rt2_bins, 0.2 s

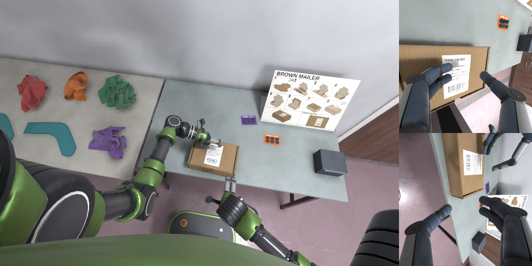R 294 -78 955, 74 -2 -67, 67 -2 74, 50, tips 0 -34 146, 12 33 146, -12 33 147. L 492 10 913, 9 -55 -83, -13 -83 54, 51, tips 0 36 146, 12 -32 147, -12 -33 147. Base. Camera 96 10 1784, 46 8 -89, 17 -99 0

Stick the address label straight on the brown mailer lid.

0 128 128 128 128 128 128 153 128 128 128 128 128 128 128 128 128 108 157 140 137 114 130 145 128 127 128 128 129 128 128 128 128 128 128 128
